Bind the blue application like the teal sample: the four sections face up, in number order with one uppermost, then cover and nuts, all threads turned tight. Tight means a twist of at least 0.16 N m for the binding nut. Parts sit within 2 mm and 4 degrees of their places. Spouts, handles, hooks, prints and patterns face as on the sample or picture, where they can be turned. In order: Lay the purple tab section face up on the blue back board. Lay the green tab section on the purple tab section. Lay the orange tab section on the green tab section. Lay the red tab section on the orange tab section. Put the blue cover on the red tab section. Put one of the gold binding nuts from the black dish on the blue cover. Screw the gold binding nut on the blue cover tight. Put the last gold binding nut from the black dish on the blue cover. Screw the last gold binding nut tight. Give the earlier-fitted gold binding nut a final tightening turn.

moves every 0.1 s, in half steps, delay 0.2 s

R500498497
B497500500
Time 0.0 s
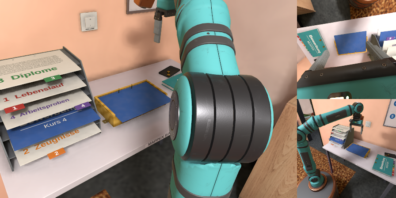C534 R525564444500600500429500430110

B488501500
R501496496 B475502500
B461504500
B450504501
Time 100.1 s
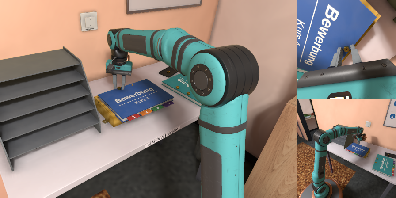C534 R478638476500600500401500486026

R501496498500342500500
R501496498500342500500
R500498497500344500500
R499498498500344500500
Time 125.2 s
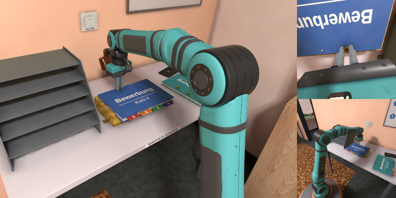C534 R478638476500600500425500434015

R501498498500658500500
R500498498500658500500
R500498498500658500500
R502498498500658498500
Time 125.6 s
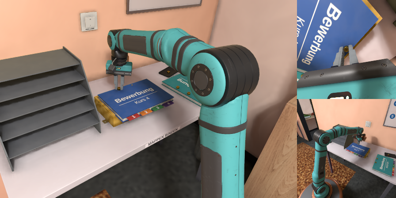C534 R478639476499600500401499511015

R501498497499658498500
R500498497499658498500
R501498499500658500500
R501498498500660500500
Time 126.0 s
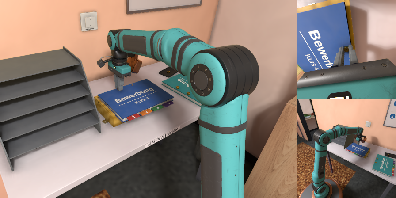C534 R478639476500600500441500581015

R501498498500654500500
R500498498500628500500
R500498498500598500500
R499498498500572500500
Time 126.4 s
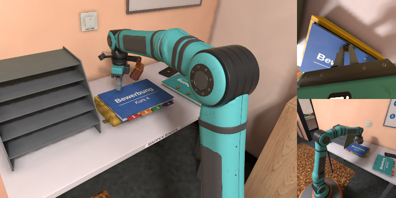C534 R478639476500600500519500598015

R501498497500560500500
R501498497500554500500
R501498497500552500500
R500498497500538500500
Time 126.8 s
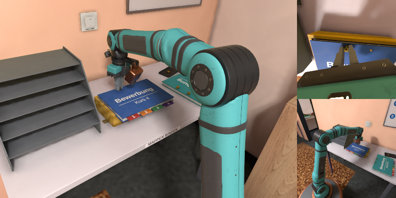C534 R478639476500600500556500583015

R500498497500524500500
hold
hold
hold
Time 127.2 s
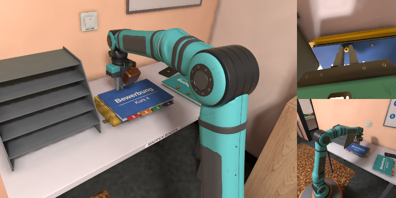C534 R478639476500600500571500571015

hold
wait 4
R501500499500500500511
hold
hold
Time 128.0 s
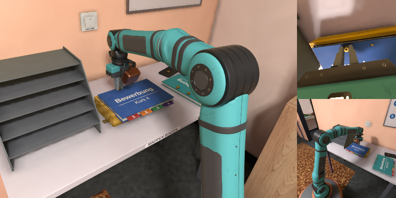C534 R478639476500600500572500570016

hold
R500496497500480500500
R500496497500438500500
R500496497500394500500
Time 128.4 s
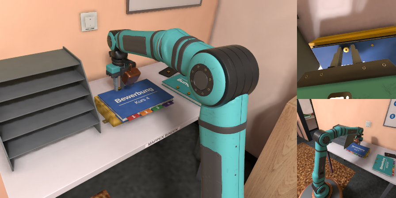C534 R478639476500600500571500570026

R500496497500364500500
R501498497500350500500
R499498498500346500500
R500498498500346500500
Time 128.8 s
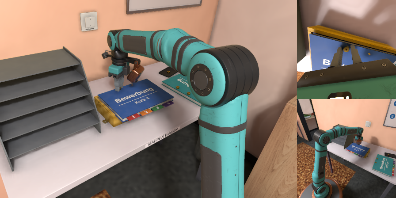C534 R478639476500600500528500596026

R500496498500346500500
R500496498500344500500
R501496498502344501500
R500498497502344501500
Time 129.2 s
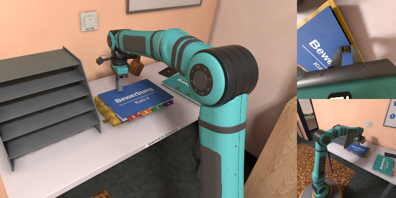C534 R478639476500600500450500586026

R500498497501344501500
R501498497500344500500
R501498497500344500500
R500498498500346500500
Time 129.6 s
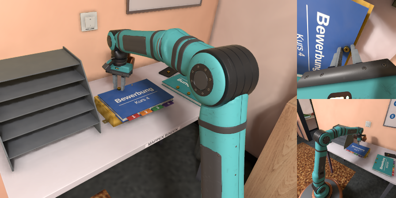C534 R478639476500600500402500522026

R500496498500346500500
R501496498500344500500
R501496498500344500500
R500498497499364502500
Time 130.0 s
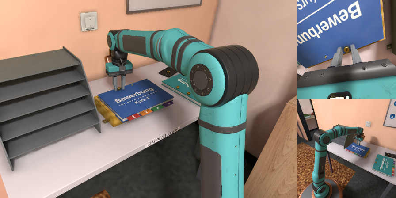C534 R478639476500600500417500444026

R500498497498408501500
hold
hold
R501496498500494500483
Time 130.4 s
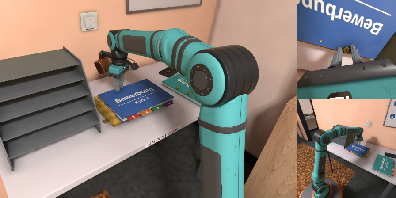C534 R478639476500600500469500405026

hold
hold
hold
hold
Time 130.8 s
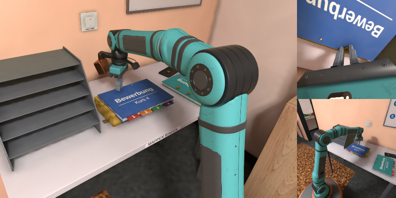C534 R478639476500600499474500403016

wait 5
R501496498502546499500
R501496498502590499500
R501496498502630499500
R501496497500642500500
R501496497500622500500
R500496497500596500500
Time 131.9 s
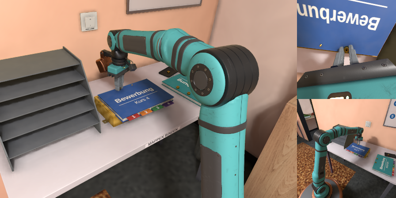C534 R478639476500600500444500417016

R500496500501570498500
R500496500501558498500
R500496500500554500500
R503496499500552500500
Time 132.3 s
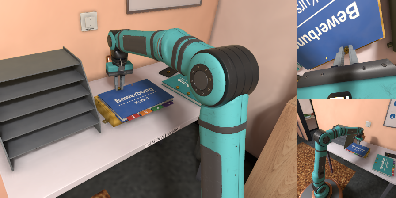C534 R478639476500600500408500461015

R502496499500552500500
R502496498502552500500
R502496498502552500500
R502496498500552500500
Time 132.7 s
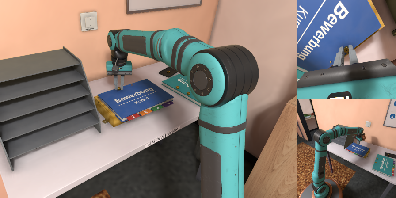C534 R478639476500600500401500487015

R502496498500552498500
R502496498500552498500
R504496497500552498500
R502498498500490500500
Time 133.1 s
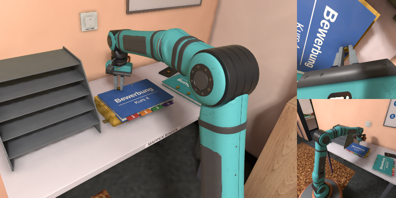C534 R478639476499600500401499514015

hold
hold
hold
hold
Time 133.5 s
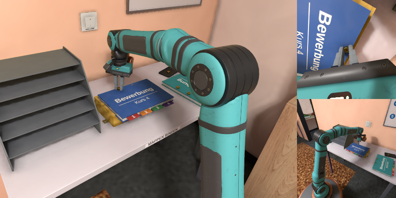C534 R478639476500600500403500523015

R500498498500530500500
R500498498500564500500
R500498498500594500500
R499498498500608500500
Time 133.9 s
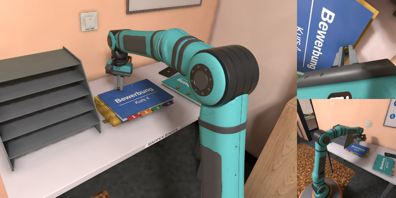C534 R478639476500600500402500519015

R499498498500614500500
R501498497500616500500
R500498497500616500500
R500498497500616500500
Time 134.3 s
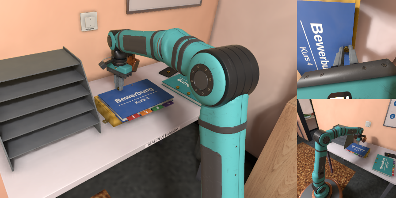C534 R478639476499600500423500564015

R501498498500616500500
R501498498500616500500
R501498498500616500500
R500498498500610500500
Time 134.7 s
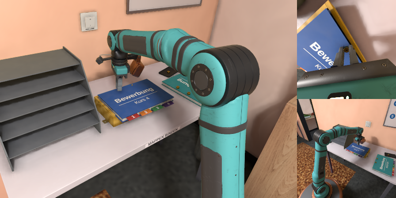C534 R478639476499600500472499596016

R500496498500582500500
hold
hold
hold
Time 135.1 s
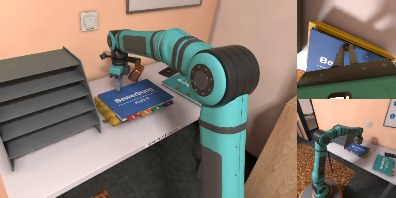C534 R478639476500600501529499596015

hold
hold
R501496497500502500514
hold
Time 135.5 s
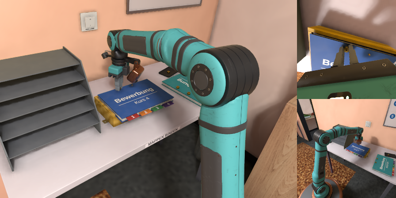C534 R478639476500600500537500593015

hold
hold
hold
R499488498
R499474498
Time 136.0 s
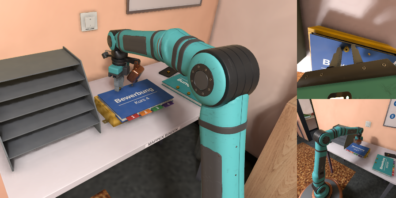C534 R478639476500600500538500593029

R503456503500498500500
R511446511500494500500
R525452529500484500500
R539468549500474500500
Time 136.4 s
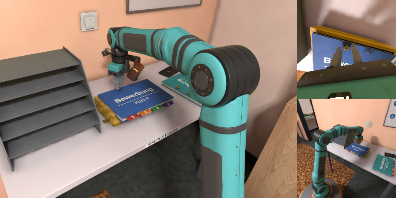C534 R478635476500600500537500593029

R558484574500460500500
R572494594500450500500
R585498609500440500500
R590498618502436500500
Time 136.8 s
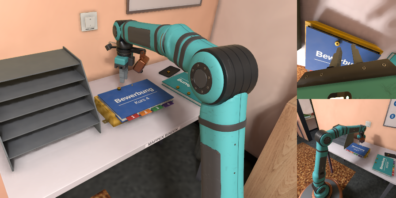C534 R484631484500600500524500597029

R594500621502434500500
R595500622502434500500
R594500623502434500500
R594502624502434500500
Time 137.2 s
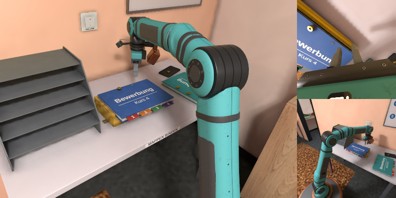C534 R497631502499600500491500600029

R593504622502438498500
R594506620501442498500
R592514621501450498500
R593522622500460500500
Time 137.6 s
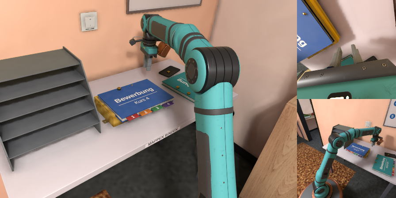C534 R511631521499600500458500591029

R592534618502472501500
R590542617503482499500
R589548615
R586552612
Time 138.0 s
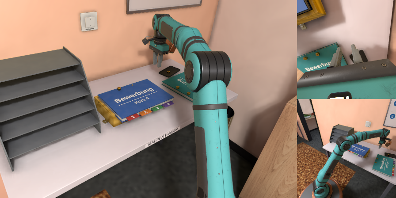C534 R525635540499600499440500580029

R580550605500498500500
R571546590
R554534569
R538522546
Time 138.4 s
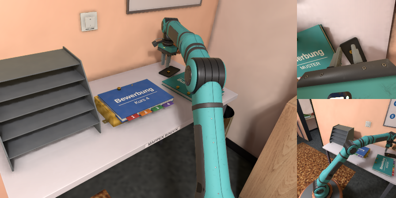C534 R538643557500600500437500578029

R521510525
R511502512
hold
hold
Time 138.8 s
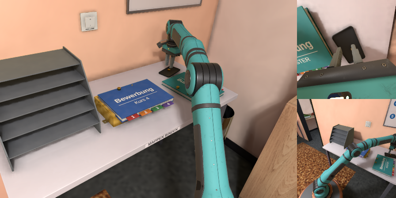C534 R544647565499600500437500578029

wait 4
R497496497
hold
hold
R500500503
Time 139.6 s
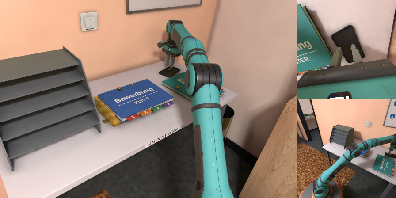C534 R544648565500600500437500578029

R503504513
R507514526501498498500
R508522538
R508528535
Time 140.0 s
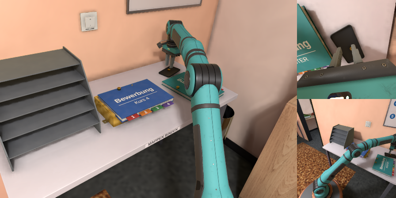C534 R544648566500600500437500578029

R507530526
R504528514
R502526504
R500520500
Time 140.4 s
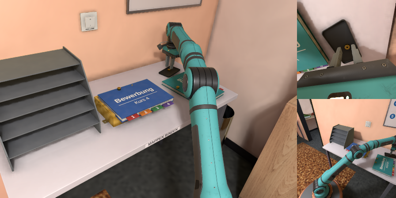C534 R546653572500600500436500577029

R500512497
hold
hold
hold
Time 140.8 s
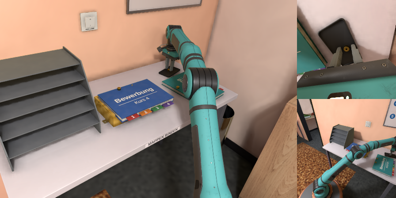C534 R546656572500600500436500577029

R500496497500500500483
hold
hold
hold
hold
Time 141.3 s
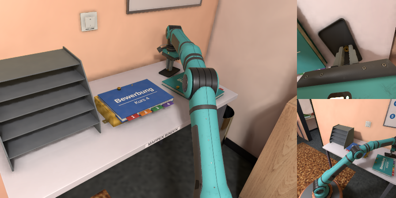C534 R546656572500600500436500577015

R500496497500500500496
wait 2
R500486497
R500472497
R498446493502496501500
R493426486502492501500
R483418468500482500500
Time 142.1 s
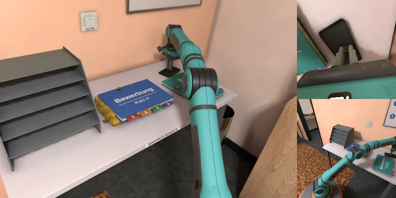C534 R546655572500600500436500577015

R469420447500470500500
R451430422500454500500
R438436402500442500500
R429440386500432500500
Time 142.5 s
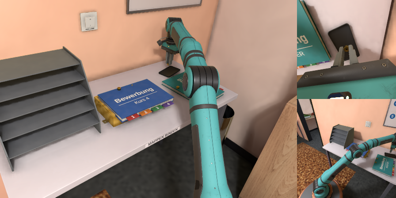C534 R543644568500600500429500570015

R426444378500422500500
R424450377500404500500
R427458380500388500500
R432470391500372500500
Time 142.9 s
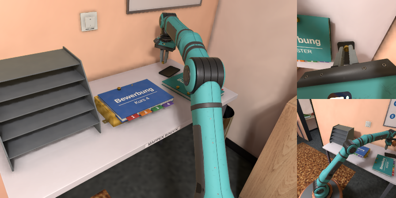C534 R532635551500600500409500541015

R441482402500364500500
R447490412500358500500
R450494416500356500500
R450494417500354500500
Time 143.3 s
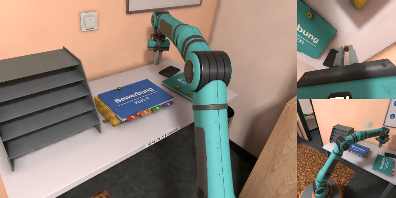C534 R522631535501600501403501476015

R450494418499354502500
R450494420499354502500
R450494420497354500500
R450494420500354500500
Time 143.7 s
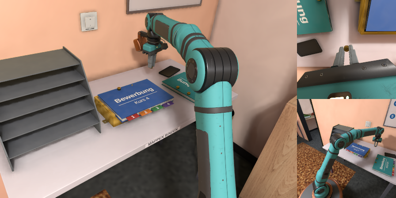C534 R514631523500600501446501416015

R450494419500354500500
R451494418500354500500
R452496421498354500500
R451496420498354499500
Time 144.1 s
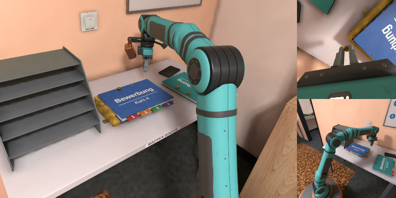C534 R507630511500600501520501402015

R451496422498354499500
R452496423500360500500
R455494428500368500500
R461496435500384500500
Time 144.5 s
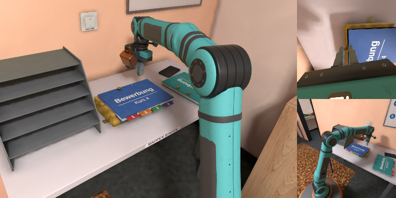C534 R499630500500600500582500443015

R468496445500404500500
R476496460500430500500
R483496473500452500500
R491496484500472500500
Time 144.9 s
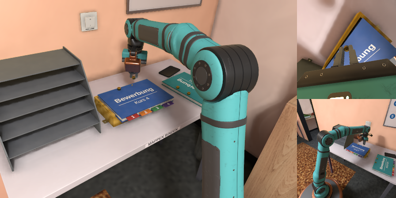C534 R493630490500600501600500500015

hold
hold
hold
hold
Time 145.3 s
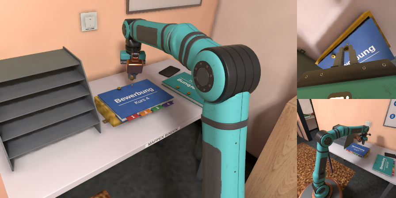C534 R492630488500600500599500517015

R500506498
R502516498
R504526499498500500500
R505530497
R505526497
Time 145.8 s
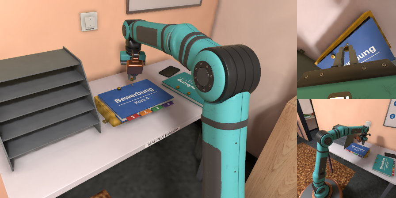C534 R492631488500600501599500517015

R503518496
R500512498
R500508498
R500506498
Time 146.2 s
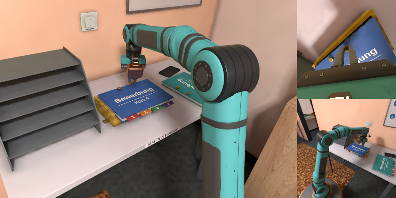C534 R492635488500600499599500517015

R500504498
R500502498
hold
hold
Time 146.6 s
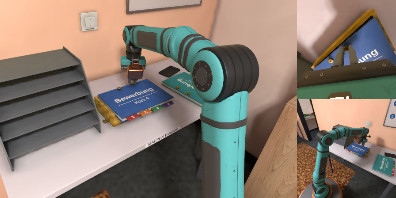C534 R492637488500600500599500517015

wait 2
R501498496500546500500
R501500496500592498500
R501500496500632498500
R500500496500648500500
R501500496500654500500
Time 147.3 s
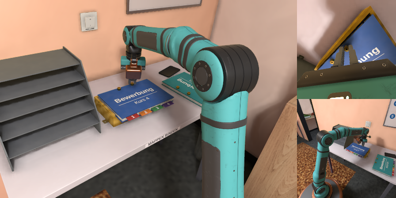C534 R492637488500600500600500501015

R500500496502658499500
R500500496502658499500
R501500496501658499500
R501500496500658500500
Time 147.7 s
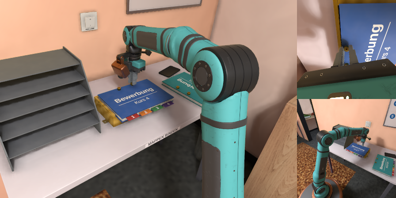C534 R493637488500600500571500430015

R500500496500658500500
R499500496502658500500
R500500496502658500500
R499500496502658500500
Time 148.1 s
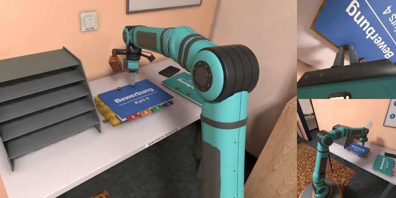C534 R493637488500600500496500400015

R498500496500658500500
R498500497500658500500
R498500496500658500500
R499500497501658498500
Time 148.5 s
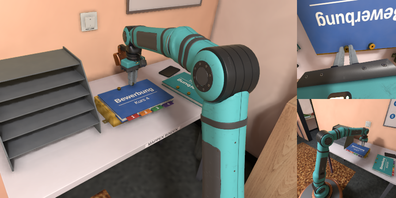C534 R493637487500600500424500435015

R499500498501658498500
R498500498500658498500
R498500498500658500500
R499500498502658499500
